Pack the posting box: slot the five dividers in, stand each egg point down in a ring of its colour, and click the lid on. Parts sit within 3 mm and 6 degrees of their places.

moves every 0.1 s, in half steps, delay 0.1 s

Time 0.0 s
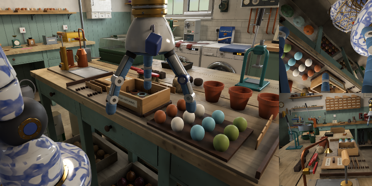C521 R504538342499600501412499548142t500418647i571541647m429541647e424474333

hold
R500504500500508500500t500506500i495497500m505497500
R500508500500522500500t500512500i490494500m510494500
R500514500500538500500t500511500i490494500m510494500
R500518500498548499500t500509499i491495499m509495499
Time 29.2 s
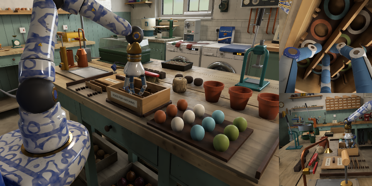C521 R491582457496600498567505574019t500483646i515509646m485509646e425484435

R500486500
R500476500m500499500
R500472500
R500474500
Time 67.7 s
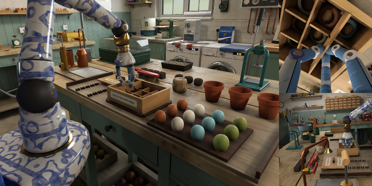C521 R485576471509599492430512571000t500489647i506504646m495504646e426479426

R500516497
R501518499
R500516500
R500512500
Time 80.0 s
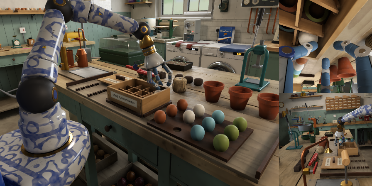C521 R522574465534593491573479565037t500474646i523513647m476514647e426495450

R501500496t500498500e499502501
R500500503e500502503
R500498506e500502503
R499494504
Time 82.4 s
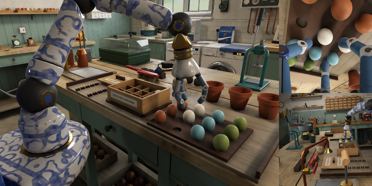C521 R543570405514599498574491567058t500463647i532519647m468518647e461489424

R547514376503498511500
R546514380505500512500
R537512399503500508500
R527510428502500504500
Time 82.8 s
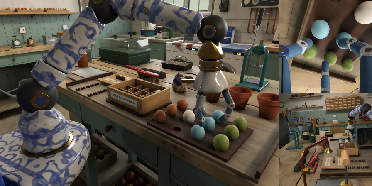C521 R553573380505600502574495568058t500463647i532519647m468518647e479498412

R513504461
hold
hold
hold
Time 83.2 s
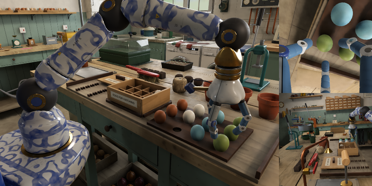C521 R555574373504600502573496568058t500463647i532519647m468518647e482500409

R501516499t500503500i497498500m503498500
R504532496t500505500i495497500m505497500
R503538497
R503530500t500505500i495497500m505497500e510512507
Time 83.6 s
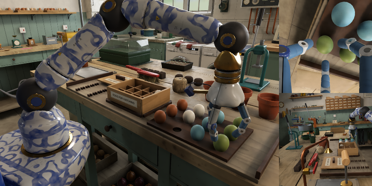C521 R556578373504600502574496568051t500466646i529517647m472516647e483501409

R500516500t500505500i495497500m505497500
R500506500t500505500i495497500m505497500
Rt500505500i495497500m505497500
Rt500505500i495497500m505497500
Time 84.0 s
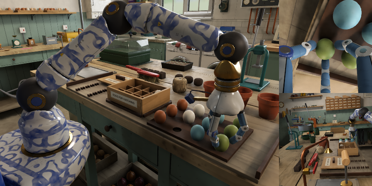C521 R556581373505600502574495568038t500472646i523513647m477513647e484502409

Rt500505500i495497500m501500500
Rt500501500i498499499m503499499
Rt500504498i494497497m508496497
Rm508495497
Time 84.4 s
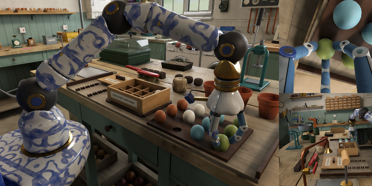C521 R556581373505600502574495568035t500474647i521512647m477513647e484502409

Ri495497498
hold
R500496500m507496497
R499472504i495498498
R494446513
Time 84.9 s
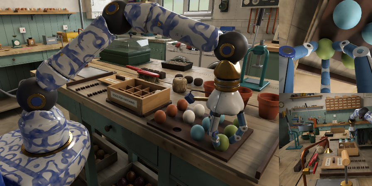C521 R556581373505600502574496568034t500475646i521511647m478512647e483501409

R476432548
R458430586500498500500
R445442612t500505498i493497497m507495497e422452554
R440458621m508495497e418458553
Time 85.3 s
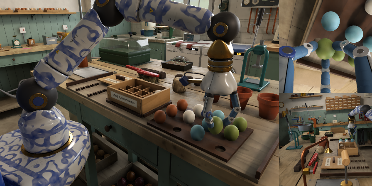C521 R550567385505600502573495568034t500475646i521512647m478512647e471492416

R439470625500498503500i492497497e418464547
R439476625e420468536
R438480627501498501500e422474530
R436484628501498501500e426478525
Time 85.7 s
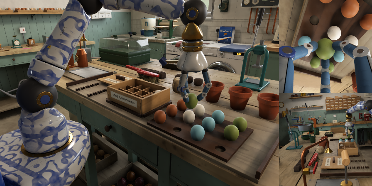C521 R537561410505600502573495569033t500475646i520511646m478512647e454485424

R436488628e433484523
R438492627e440490522
R438496627501498501500e447496523
R436502628
